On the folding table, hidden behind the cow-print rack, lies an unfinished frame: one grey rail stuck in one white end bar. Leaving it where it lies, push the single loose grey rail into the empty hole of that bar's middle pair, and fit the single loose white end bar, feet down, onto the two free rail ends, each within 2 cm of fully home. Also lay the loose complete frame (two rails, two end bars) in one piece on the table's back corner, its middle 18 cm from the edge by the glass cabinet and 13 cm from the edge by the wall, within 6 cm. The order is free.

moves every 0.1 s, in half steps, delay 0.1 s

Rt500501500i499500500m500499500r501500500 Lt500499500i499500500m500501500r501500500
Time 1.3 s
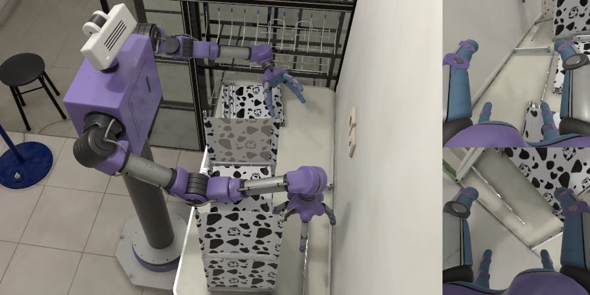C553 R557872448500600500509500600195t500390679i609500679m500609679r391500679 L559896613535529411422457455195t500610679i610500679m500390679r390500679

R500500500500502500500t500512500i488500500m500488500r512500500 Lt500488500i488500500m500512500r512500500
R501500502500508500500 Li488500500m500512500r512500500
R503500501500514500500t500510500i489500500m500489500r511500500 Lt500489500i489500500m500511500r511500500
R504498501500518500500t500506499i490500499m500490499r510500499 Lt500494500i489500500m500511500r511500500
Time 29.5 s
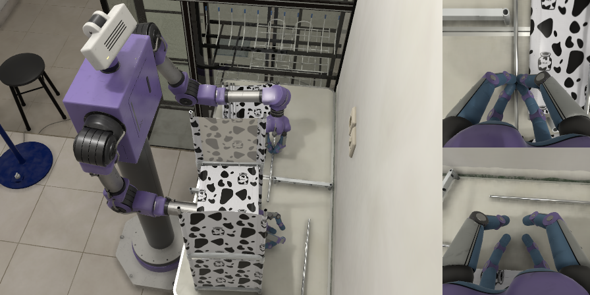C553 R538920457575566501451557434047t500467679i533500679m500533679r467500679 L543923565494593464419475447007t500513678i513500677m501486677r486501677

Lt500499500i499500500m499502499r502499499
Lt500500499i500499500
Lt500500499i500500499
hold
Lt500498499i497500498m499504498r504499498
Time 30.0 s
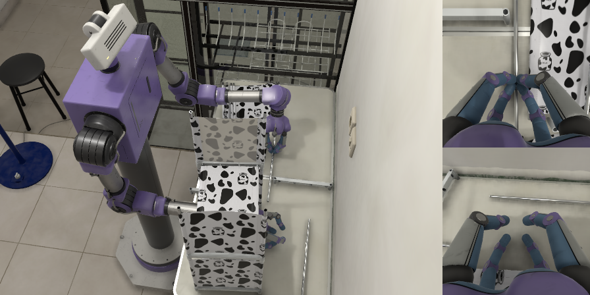C553 R538920457575566501451557434047t500467679i533500679m500533679r467500679 L543923565494593464419475447007t500513677i513500677m501486677r486501677

Lt500497499i496500498m499505497r505499497
hold
Lt500500501i500500501m499502499r502499499
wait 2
Lt500499499i499500499
Lt500497498i496500497m499505497r505499497
hold
Lt500500499i499500500m499502499r502499499
Lt500501500
hold
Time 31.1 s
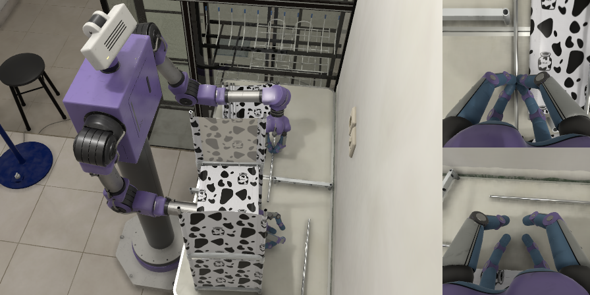C553 R538920457575566501451557434047t500467679i533500679m500533679r467500679 L543923565494593464419475447006t500512677i512500676m501487677r487501677

Lt500499500
Lt500497499i496500498m499505498r505499498
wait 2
Lt500500499i500500499m499502499r502499499
Lt500500499
Lt500499500
Lt500499500i499500500
L499498498i499500500
L496494489500498500500
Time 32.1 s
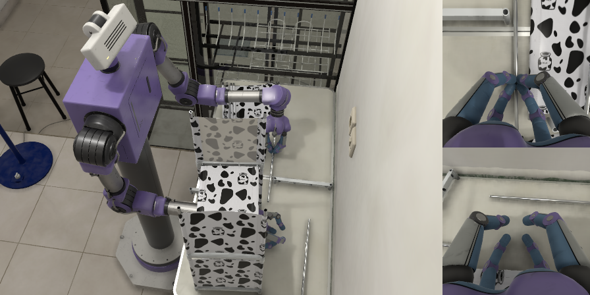C553 R538920457575566501451557434047t500467679i533500679m500533679r467500679 L543923565494593464419475447007t500513678i513500677m501486678r487501678

L492488477502496499500
L488482466502492499500
L484478461503490501500
L483476457501490502500
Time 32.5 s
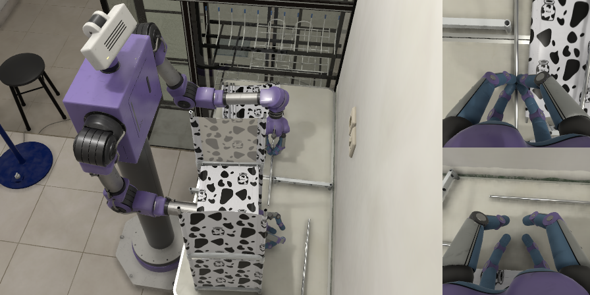C553 R538920457575566501451557434047t500467679i533500679m500533679r467500679 L541921560496594465422475443007t500513677i513500677m501486678r486501678

L485476457500490500500
L487480456500490500500
L490482453498490501500
L496486451496492501500
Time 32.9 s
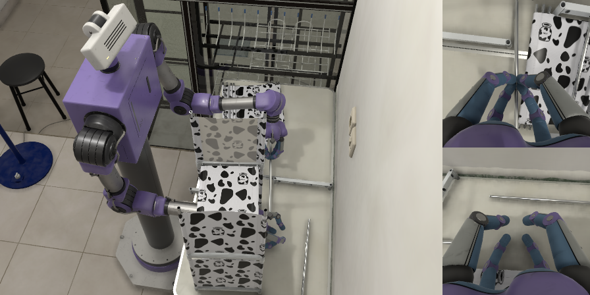C553 R538920457575566501451557434047t500467679i533500679m500533679r467500679 L538916551499594465426476437007t500513677i513500677m501486678r486501678

L500492451496494499500
L506496449494494500500
L508498449492494501500
L513500451492496501500
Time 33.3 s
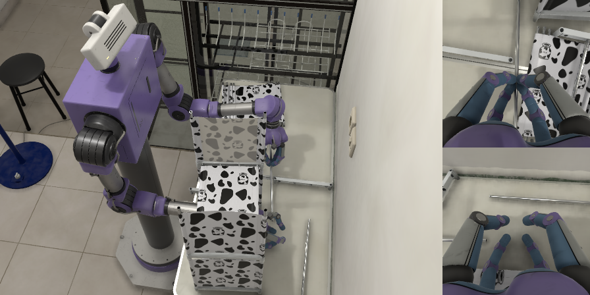C553 R538920457575566501451557434047t500467679i533500679m500533679r467500679 L538914540500592462430473434007t500513677i513500677m501486678r486501678

L515500450491498499500
L517502452491500499500
L517504452491502499500
L520504453493502498500
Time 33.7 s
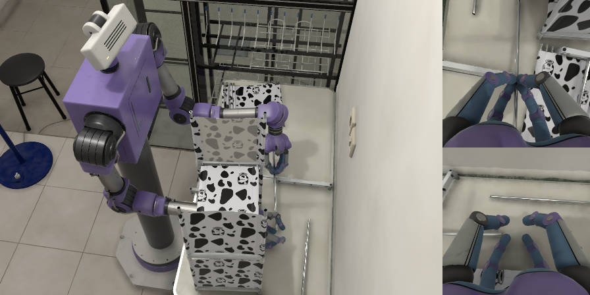C553 R538920457575566501451557434047t500467679i533500679m500533679r467500679 L541915530500590456430469436007t500513677i513500677m501486678r486501678

L518504456494500500500
L515502465494500500500
L509502478
L504500488497500499500
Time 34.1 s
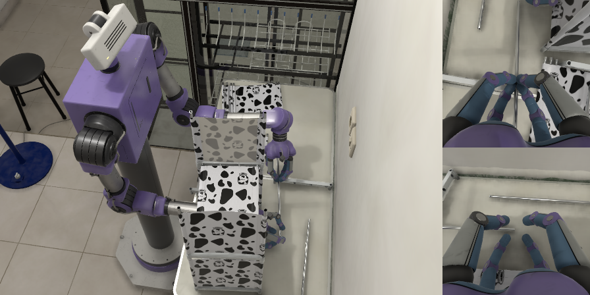C553 R538920457575566501451557434047t500467679i533500679m500533679r467500679 L545915521500588452430466438007t500513677i513500677m501486678r486501678

hold
hold
hold
hold
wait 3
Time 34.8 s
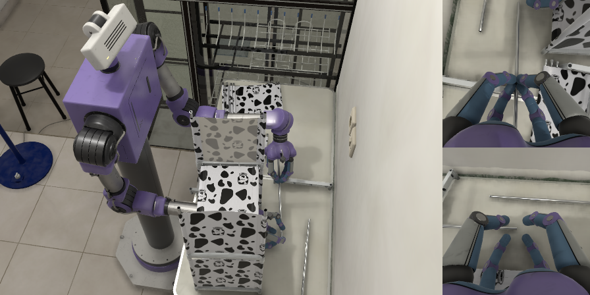C553 R538920457575566501451557434047t500467679i533500679m500533679r467500679 L545915520500587451430466438007t500513677i513500677m501486678r486501678

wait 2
R504500505503500501500 L503500490497500499500
R507502508507500502500 L505502479494502500500
R511502513510502505500 L508504468490504501500
R512502517513502506500 L509504459487504500500
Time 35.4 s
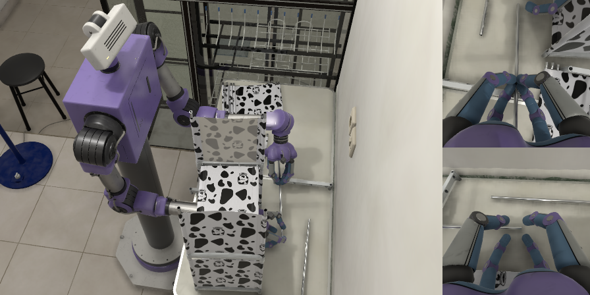C553 R539921458574567503450558436047t500467679i533500679m500533679r467500679 L546915517500586449429464440007t500513677i513500677m501486678r486501678

R516502522513500508500 L510504454485502501500
R517504519513500508500 L511502452485502501500
R513502514513500506500 L511502454485504499500
R510502509510500503500 L510502454485504499500
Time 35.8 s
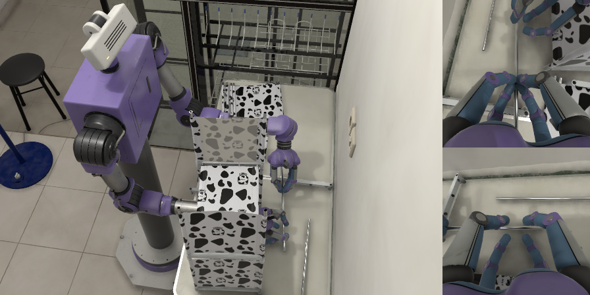C553 R542921462570570509446561442047t500467679i533500679m500533679r467500679 L548916507498580441428458445007t500513677i513500677m501486678r486501678

R504502505 L509502452485504501500
L510504454485504501500
L508502463489502499500
L506502475491500499500
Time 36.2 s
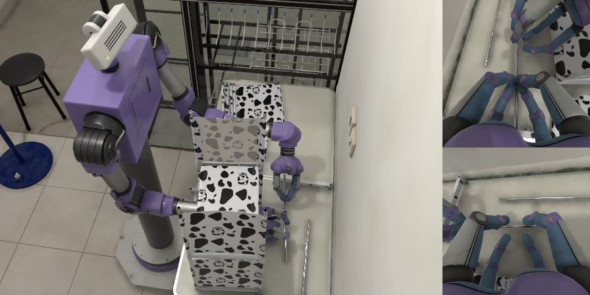C553 R543921463570571511446562444047t500467679i533500679m500533679r467500679 L550917497495574433426452452006t500513677i513500677m500487678r487500678

L504500486
Lt500498501i499500502m500502501r502500501
hold
Lt500497501i498500501m500503501r503500501
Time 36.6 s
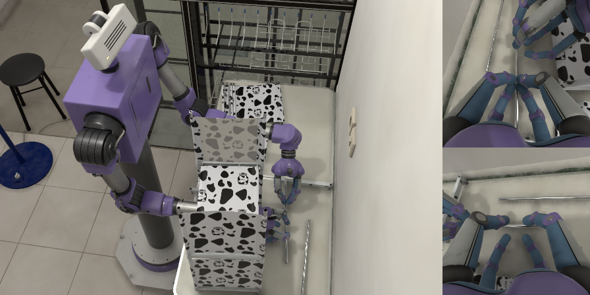C553 R543921463570571511446562444047t500467679i533500679m500533679r467500679 L551916494496572431426451454006t500513678i513500678m500487678r487500678

Lt500495500i495500500m500505500r505500500
L501502502t500505500i506500500m500494500r495500500
L500502506t500516501i513500499m500486499r487500499
L498500513498500501500i513500499m500487499
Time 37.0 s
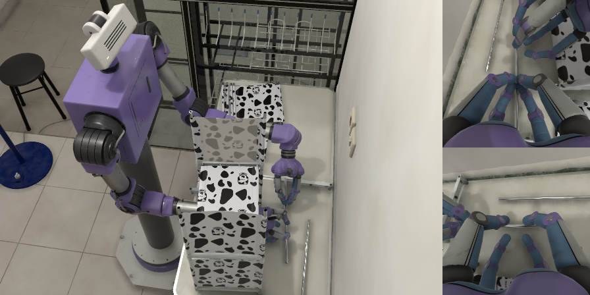C553 R543921463570571511446562444047t500467679i533500679m500533679r467500679 L551917495496572431426451454008t500514680i514500679m500486679r486500680

L498500518t500509499
L498500520
L498500518498500501500
L497500516
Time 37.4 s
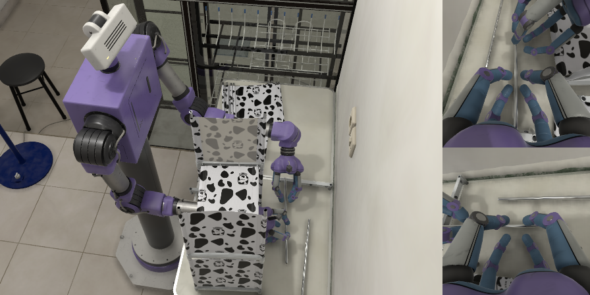C553 R543921463570571511446563444047t500467679i533500679m500533679r467500679 L550917498496571430426451454031t500526679i525500679m500475679r475500679

L498506511
L499510504
L501516502
L500520500
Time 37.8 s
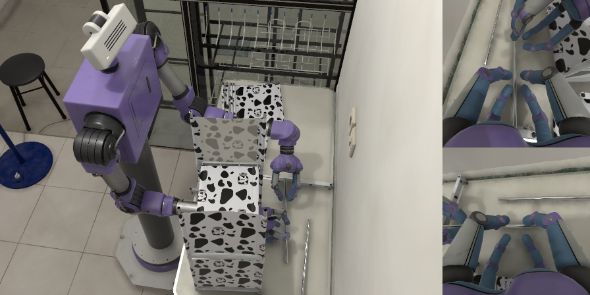C553 R543921463570571511446562444047t500467679i533500679m500533679r467500679 L550918500496571430426450454031t500526679i525500679m500475679r475500679

L500522500
L500522500
L500518500
L500512500
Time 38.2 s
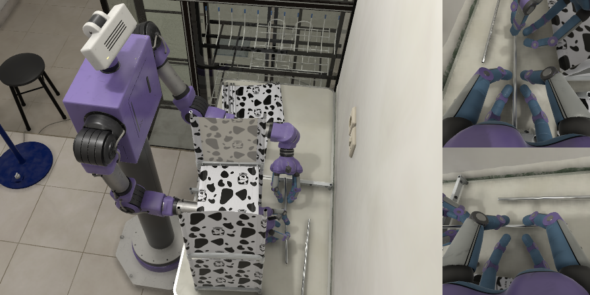C553 R543921463570571511446562444047t500467679i533500679m500533679r467500679 L550923500495571430427450454031t500526679i525500679m500475679r475500679

L500506500
hold
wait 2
L502500499t500496500i495500500m500505500r505500500
L504500499
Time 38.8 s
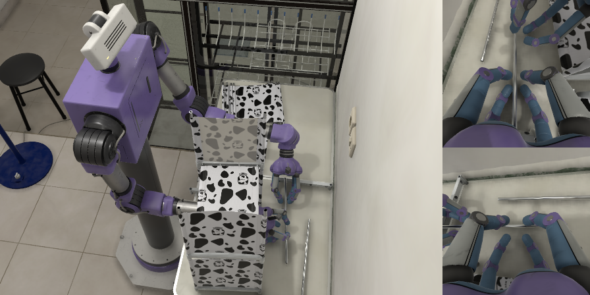C553 R543921463570571511446562444047t500467679i533500679m500533679r467500679 L550924500496571430426450454031t500526679i525500679m500475679r475500679

Lt500495500i495500500m500506500r505500500
L502500499t500495501i494500500m500506500r506500500
Lt500496501i495500500m500506500r506500500
Lt500495500i494500500m500506500r506500500
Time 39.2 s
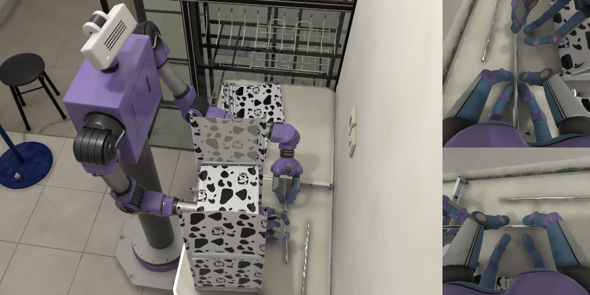C553 R543921463570571511446562444047t500467679i533500679m500533679r467500679 L551924500496571430426450454020t500520679i520500679m500480679r480500679

Lt500494499i494500499m500501499r501499499
Lt500494500i494500500r500499499
Lt500495500i494500500
Lt500495500i495500500
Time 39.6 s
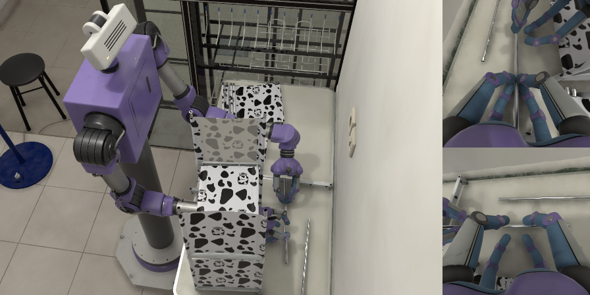C553 R543921463570571511446562444047t500467679i533500679m500533679r467500679 L551924500496571430426450454012t500514679i514500679m501482680r482501680

Lt500494499i493500499
Lt500498499i496501498m499503499r503499499
L500498500t500496497i493501495m499507496r508499496
R501500496498500501500 L499496498r508500496
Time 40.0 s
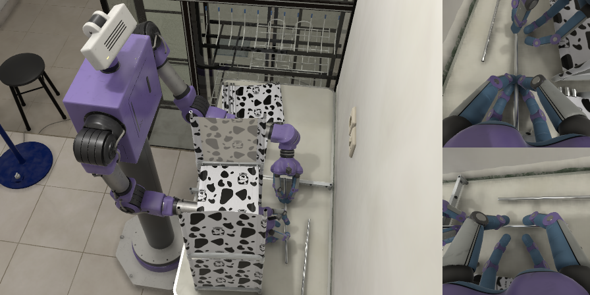C553 R543921463570571511446562444047t500467679i533500679m500533679r467500679 L551924500496571430426450454008t500510680i510499680m501482679r481500680

R501502491 L499494498
R502502489498500501500 L501490496r506499497
R502502489498502501500 L500486494m499505498
L500484487
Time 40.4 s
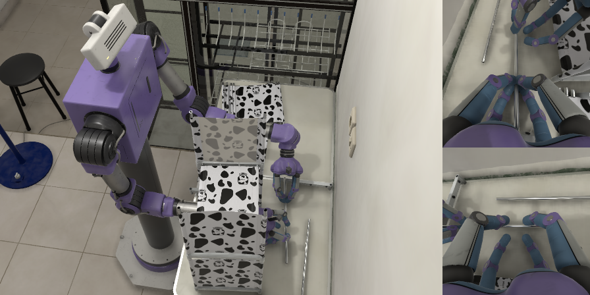C553 R543922462570571510446562443047t500467679i533500679m500533679r467500679 L550923500496571430427450454006t500509678i509499678m501483678r483501679

L500486481498500501500
L500488475497502499500m499506497
L500490475t500497499i494502498m499505498r505498498
L500490477498502501500t500498499i495502498r504498498
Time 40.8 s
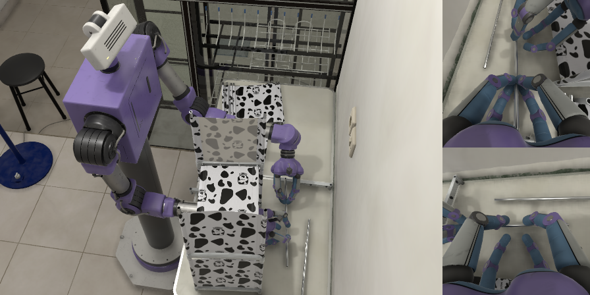C553 R543922461570571509445561443047t500467679i533500679m500533679r467500679 L550920496495570429426450455007t500510679i510498679m501483679r483501679

L500494483r504499498
hold
L499500498
Lm499504498
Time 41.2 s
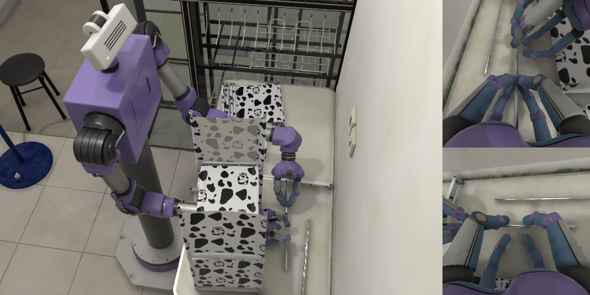C553 R543922461570571509445561443047t500467679i533500679m500533679r467500679 L550918492495570428426449456008t500510679i510498679m501483679r483501679

hold
Rt500501500
R501504497t500506498i493500497m500492497r508500497
R503506497t500503500i497500500m500497500r503500500
R508508497498500501500t500507497i490500496m500490496r510500496
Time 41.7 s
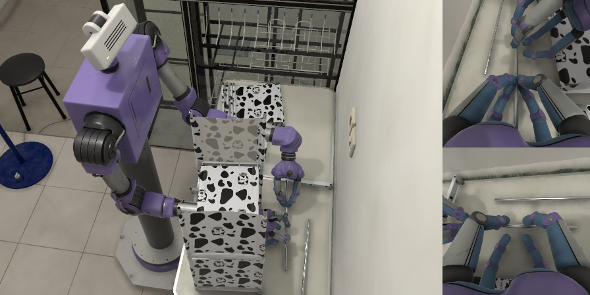C553 R543922461570571509445561443044t500468679i532500678m500532678r468500679 L550918492495570428426449456008t500510679i510498679m501483679r483501679

R509510497498502501500t500500501i501500502m500501502r499500502
R511512494t500504499i495500498m500494498r506500498
R509512495500502500500t500497502i504500502m500503502r497500502
R508510497500502500500t500498501m500503501r497500501
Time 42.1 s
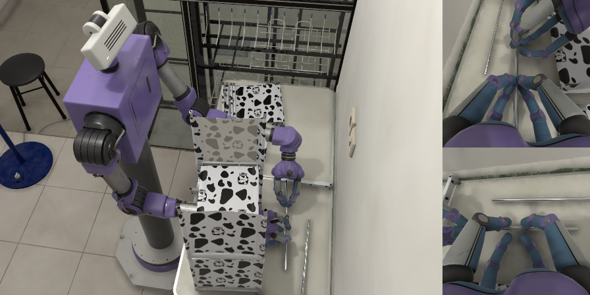C553 R545924460569572508444561443035t500472678i527500677m500527678r473500678 L550918492495570428426449456008t500510679i510498679m501483679r483501679

R506506498i504500502
hold
hold
R500500500
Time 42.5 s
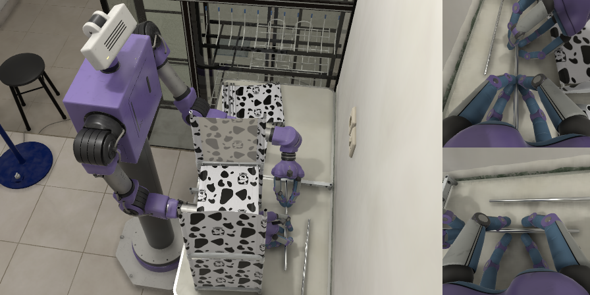C553 R546926459569572508444561444040t500470679i530500679m500530679r471500679 L550918492495570428426449456008t500510679i510498679m501483679r483501679

hold
Rt500505500i495500500m500496500r505500500
hold
Rt500505500i495500500m500495500
Rt500505500i495500500m500495500r505500500
Rt500505500i495500500m500495500r505500500
Rt500505500i495500500m500495500r505500500
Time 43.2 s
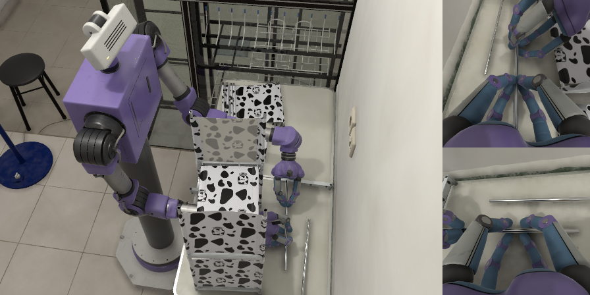C553 R546926459569572508444561444029t500476679i524500679m500525679r476500679 L550918492495570428426449456008t500510679i510498679m501483679r483501679

Rt500505500i494500500m500495500r505500500
Rt500505500i494500500m500495500r505500500
Rt500501500i494500500m500495500r506500500
Rt500502499i497500499m500497499r503499499
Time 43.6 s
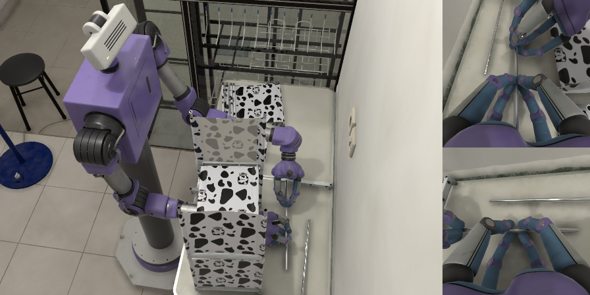C553 R546926459569572508444561444019t500482680i519500680m500520679r480500680 L550918492495570428426449456008t500510679i510498679m501483679r483502679

R498500501t500505497i494500496m501493496r507499496
Rt500508496i491501494m501491495r509499494
Rm501492495
Ri493502496
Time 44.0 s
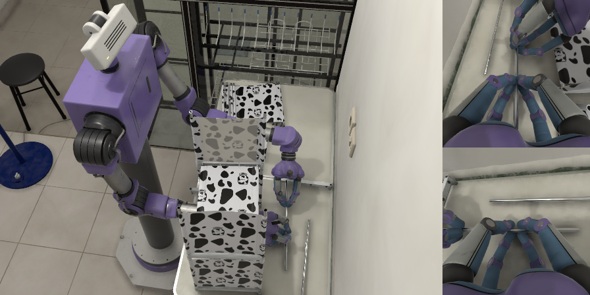C553 R546926459569572508444561444016t500483679i516499679m499518679r483501679 L550918492495570428426449456008t500510679i510498679m501483679r483501679

Rr507497496 Lt500503500i502502499m499499499r499498499
Rm502493496 Lt500514501i514502500m499491500r490498500
Ri494503497r507496496 Lt500518500i524501501m499485500r485499500
Lt500519500i520500500m499485500r485499500
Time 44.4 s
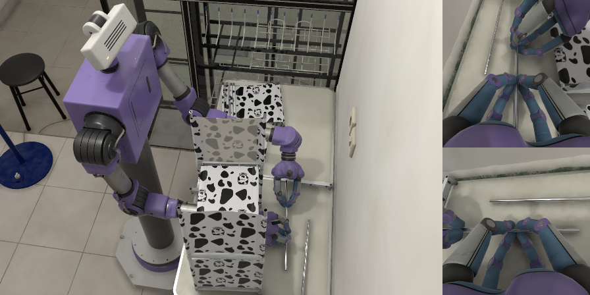C553 R546926459569572508444561444014t500483679i516499678m498517678r483502678 L550918492495570428426449456013t500514679i513500679m501481678r481501678

Lt500511499i513500500m499490500
Rm503494497r507495496 Lr496500501
hold
hold
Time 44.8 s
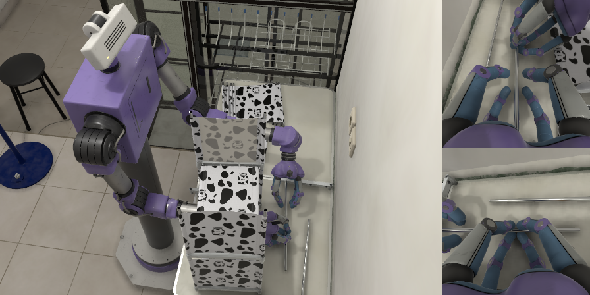C553 R546926459569572508444561444014t500483679i516499678m498517678r483502678 L550918492495570428426449456046t500532679i533500679m500467678r467500679

hold
hold
Ri494504497m504494497r507494496
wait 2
L501492502
R501500497 L500486506
R499498492496502501500 L501476510
R499498484494502502500 L501472516
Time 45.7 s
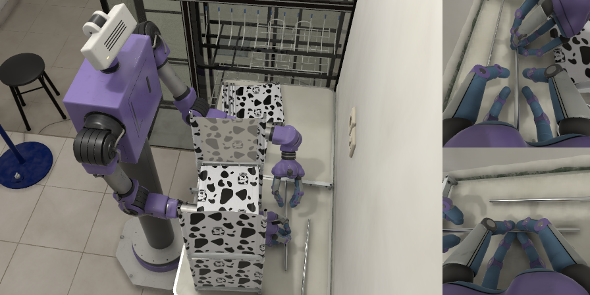C553 R546926459569572508444561444014t500483679i516499678m499517678r483501678 L551917493495570428426449456046t500532679i533500679m500467678r467500679

R499496473492502503500i494505497m505494497 L503476533502502499500
R498498463491504503500 L504488554502504499500
R498500458489506504500 L506498568503506501500
R498504456489506504500 L507504576504506501500
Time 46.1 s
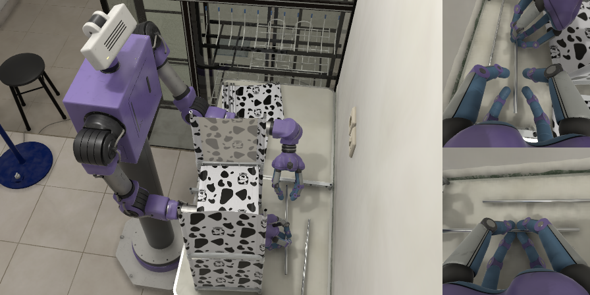C553 R546925454568573503442556442014t500483679i516499678m499517678r483501678 L551912500494570429425450456046t500532679i533500679m500467678r467500679

R499506454488506502500 L506508578504508501500
R498508452486506503500 L504510579504508499500
R501508453487508505500 L506510578504506499500
R501508455489508504500 L505508575504506501500
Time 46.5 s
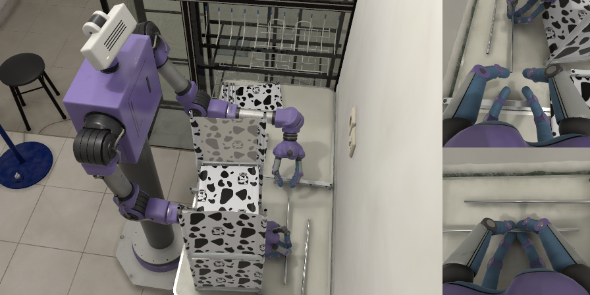C553 R545926444566574493438550439014t500483679i516499678m499517678r483501678 L552913516491572432423452459046t500532679i533500679m500467678r467500679

R500506464491506503500 L504506562504506501500
R497506473492504501500 L502506544
R499502485 L502504523
hold
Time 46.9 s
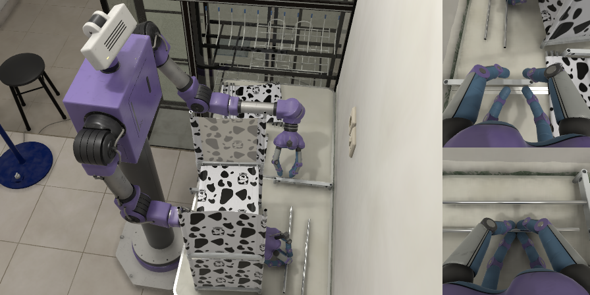C553 R545928435564575485434544439014t500483679i516499678m499517678r483501678 L553915530489574434421453460046t500532679i533500679m500467678r467500679

Rt499507496i494506497m506494497r507494497
hold
hold
R499500498
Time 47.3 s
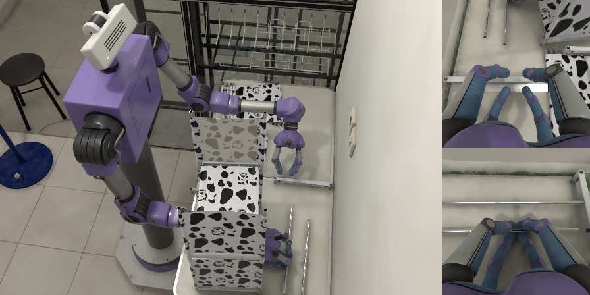C553 R545928435565575485434544439014t500484678i516499678m499517678r483502678 L553915530489574434421453460046t500532679i533500679m500467678r467500679

R498502494
R497502491
R496502489500502500500
R498502488
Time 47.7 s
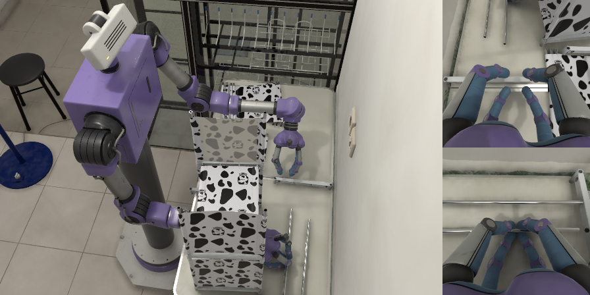C553 R545928434564575485434544439014t500484678i516500678m499517678r483502678 L553915530489574434421453460046t500532679i533500679m500467678r467500679

R498502488
R497502486
R496502489
R497502491498502501500
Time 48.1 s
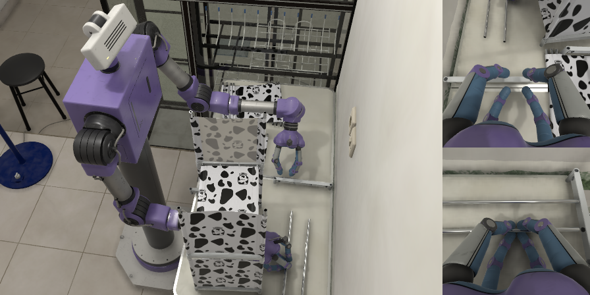C553 R545929431564575484434544439014t500484678i516500678m499517678r483502678 L553915530489574434421453460046t500532679i533500679m500467678r467500679

R498502494
R501500496
hold
R500500500
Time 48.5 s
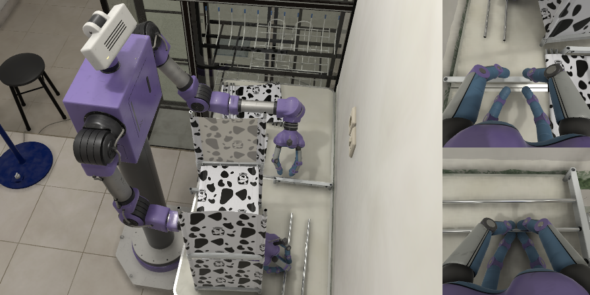C553 R544929430564575483433543440014t500484678i516500678m499517678r483502678 L553915530489574434421453460046t500532679i533500679m500467678r467500679

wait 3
R499500498
hold
R501500496
hold
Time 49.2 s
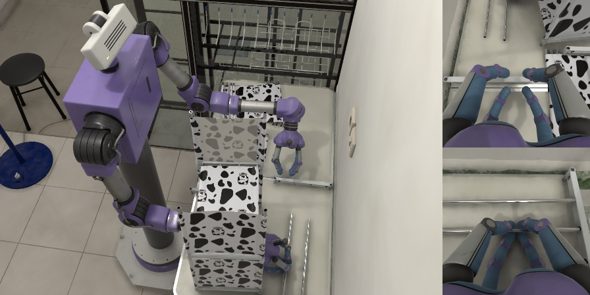C553 R544929429564575483433543440014t500484678i516500678m499517678r483502678 L553915530489574434421453460046t500532679i533500679m500467678r467500679

hold
R499500498
hold
R499500498
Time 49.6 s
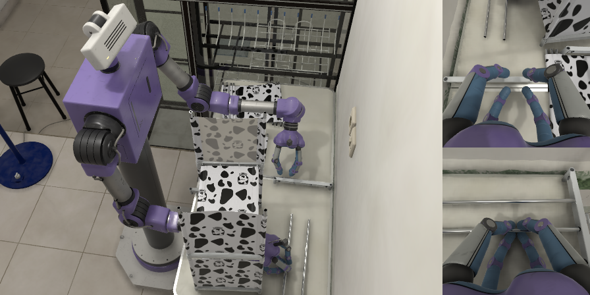C553 R544929429564575483433543440014t500484678i516500678m499517678r483502678 L553915530489574434421453460046t500532679i533500679m500467678r467500679

R499498498
hold
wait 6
R499498498
hold
